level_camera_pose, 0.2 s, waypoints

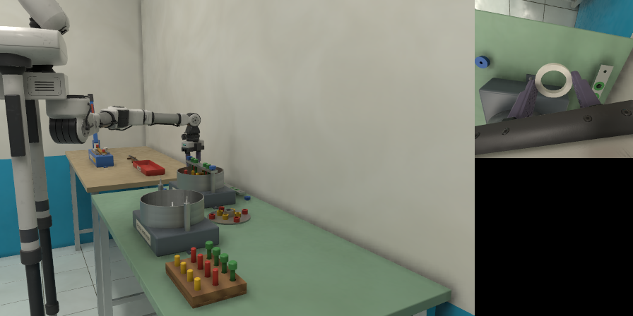R -214 358 1842, 1 100 1, 63 -1 77, 54. Base. Camera 1290, 0 17 99, 100 -1 0
R446589711501600501563499577054 B500500500

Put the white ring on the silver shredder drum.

R447576707501600501563499577044
